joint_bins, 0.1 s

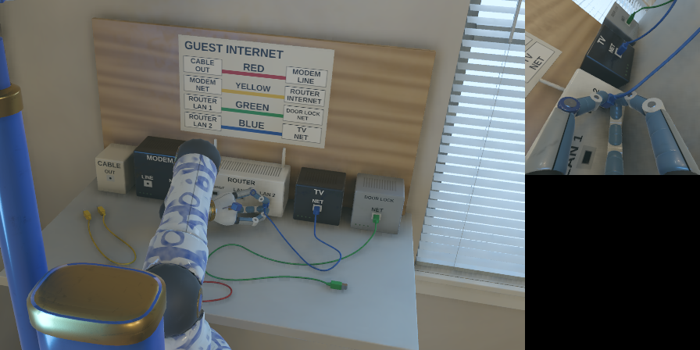R joints -5 70 18 79 -113 87 -39, 700 -58 48, 53 -84 -13, -12 7 -99, 8, tips 0 -16 147, 10 7 145, -3 8 144. Torso joints 506. Base. Camera -609 -237 848, 87 12 -47, 16 -99 4

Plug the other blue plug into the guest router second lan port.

128 129 128 125 128 127 126 14 128 134 124 121 124 121 135 124 121 128 128 128 128
